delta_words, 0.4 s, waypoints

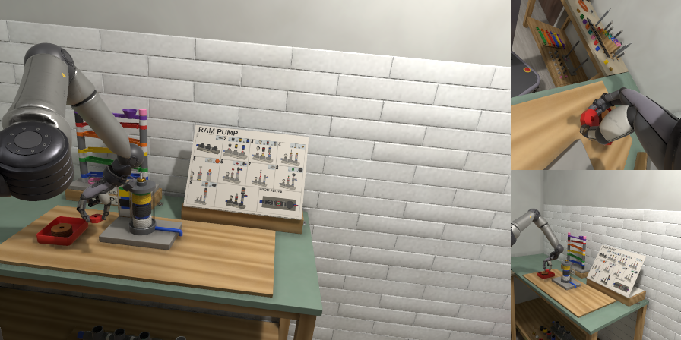R -406 482 833, -1 100 1, -96 0 -28, 26, tips 12 20 104, 20 59 105, 5 60 105, -8 35 47. Base. Camera 611, 3 34 94, 100 -9 0

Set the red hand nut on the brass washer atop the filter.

R right 38 up 93 away 44 ccw 44 close 14t501513497i499494499m500493498r500500501
